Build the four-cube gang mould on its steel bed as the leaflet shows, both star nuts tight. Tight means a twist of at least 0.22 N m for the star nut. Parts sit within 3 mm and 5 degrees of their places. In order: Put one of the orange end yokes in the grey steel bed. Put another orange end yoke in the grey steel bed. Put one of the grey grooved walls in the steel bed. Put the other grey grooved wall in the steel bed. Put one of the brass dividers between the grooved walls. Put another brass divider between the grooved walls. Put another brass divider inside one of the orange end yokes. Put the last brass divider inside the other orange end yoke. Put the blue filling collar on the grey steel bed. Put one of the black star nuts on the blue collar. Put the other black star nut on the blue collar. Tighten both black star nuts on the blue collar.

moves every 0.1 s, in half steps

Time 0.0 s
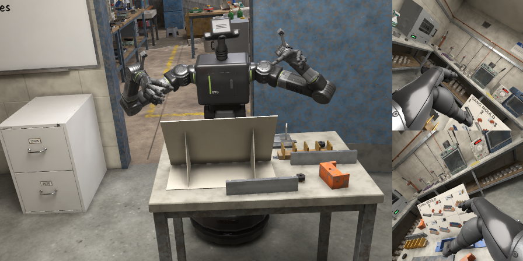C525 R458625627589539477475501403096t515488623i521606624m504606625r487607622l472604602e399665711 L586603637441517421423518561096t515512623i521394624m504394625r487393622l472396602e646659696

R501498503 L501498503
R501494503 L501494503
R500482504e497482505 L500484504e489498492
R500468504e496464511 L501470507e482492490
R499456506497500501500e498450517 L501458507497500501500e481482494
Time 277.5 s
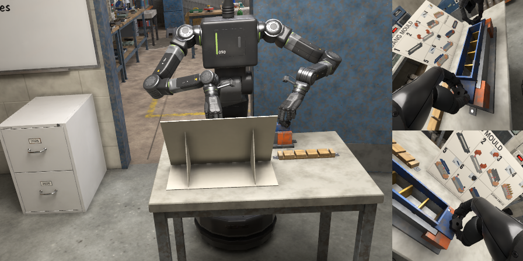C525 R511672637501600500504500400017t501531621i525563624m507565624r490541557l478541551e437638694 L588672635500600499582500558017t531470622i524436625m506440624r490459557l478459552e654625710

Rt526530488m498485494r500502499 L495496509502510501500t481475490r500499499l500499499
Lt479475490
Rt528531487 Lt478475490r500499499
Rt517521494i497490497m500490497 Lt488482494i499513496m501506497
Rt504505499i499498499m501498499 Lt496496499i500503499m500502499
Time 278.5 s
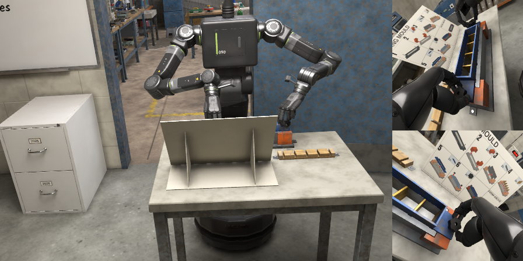C525 R510671637500600500501500400024t501528622i526567625m507568625r490542556l478542551e438638693 L588672635500600500584500555023t531472622i523433626m504435625r490459557l478458551e654625710

Rt509490502i499510500m500509500r500499506l500500503 L495498504500502500500t490511502i500491499m501488500r500500504l501502503
Rt510492502i499509500m500505500r500500505l500499503 Lt489507502i500493500m502488500r500501503l501502505
Rt508496501i499503500r500499503l501497504 Lt491503501m501494500r500501506l500500504
Rt505499500r500500502l501498504 Lt494500500m501500500l500500502
Rr500500502l501499503 Li501498500r500500504l500500502
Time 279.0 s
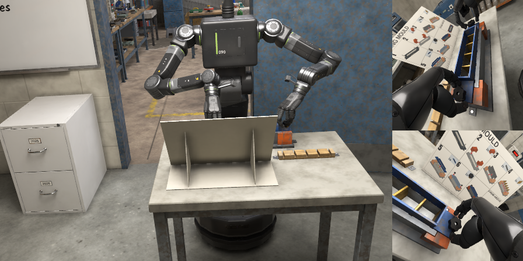C525 R510671637500600500501500400042t513519624i524576625m507575625r490541562l479539556e438638693 L587672636500600500584500554042t517481624i523426625m506423625r490460564l478460557e654625710

R499496502t502496500i500503500m499504500r500500502 L497496501t498504500i501494500m500498501
R499488502t501491500i500509500m499509500r500500502l500500502 L496488503t499510500i501487500m500492501l500500502
R496474503r500500502 L496478503i501485499m500492500
R494458503498500499500 L496462503i501487499
R488444505496498498500r500499501e488476489 L499452502500498500500i501489499
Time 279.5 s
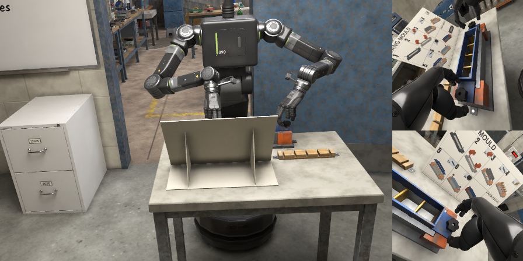C525 R510667637500600500501500400058t514510624i524584625m506583625r490541565l479539559e438637692 L588668636500600500584500554059t515490624i524416625m506416625r490460566l478460559e655624709

R475438509491496495500e468472501 L507444504500492504500l501501501
R460436515483492493500 L519448508498486508500i500502501
R445440522476488489500 L528454511498480512500i499506501
R433442527471486486500 L536460513496474516500i499506501
R424442527470486484500 L541464513492470519500i500504500
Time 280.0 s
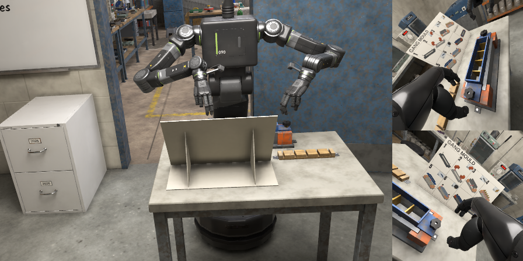C525 R499652640508598484508483402059t515510624i524584625m506584625r490540566l479539559e422629701 L593656637492600497575508565061t515491624i524414625m506416625r490460566l479461560e661617715

R427444526471486482500 L542466514492470519500
R430446523473486483500 L542466514490470518500
R438452521476488485500 L543466512490468518500
R455464516482492488500 L542466514490468518500
R474478511489494492500 L543466512489468517500
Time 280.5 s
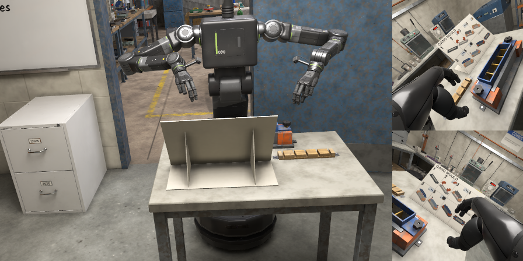C525 R484639645523590464514460409059t515510624i524584625m506584625r490540566l479539559e401612726 L603647640478596485552525582061t515491624i524416625m506416625r490460566l479461560e669600731

L543468510488468514500
R496496498 L540468510488470514500
L533472511488474514500
R496500498 L528474511489476512500
L520480509492482510500
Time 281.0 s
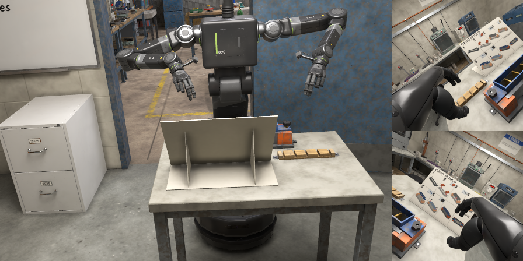C525 R482638646525589463515458410059t515510624i524584625m506584625r490540566l479539559e400609729 L613640643473591468527539588061t515491624i524416625m506416625r490460566l479461560e670578741

L516484504494486506500
L508494502
hold
hold
hold
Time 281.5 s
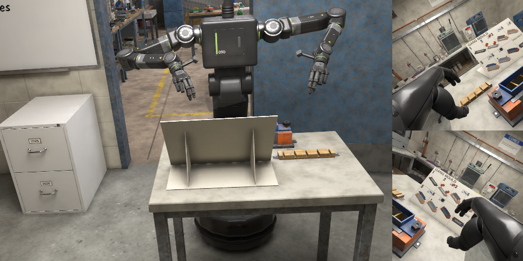C525 R482638646525589463515458410059t515510624i524584625m506584625r490540566l479539559e400609729 L615638643473589465520541589061t515491624i524416625m506416625r490460566l479461560e670578744

hold
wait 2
R501500498 L499498497
hold
R499500497
R499500497 L499500497
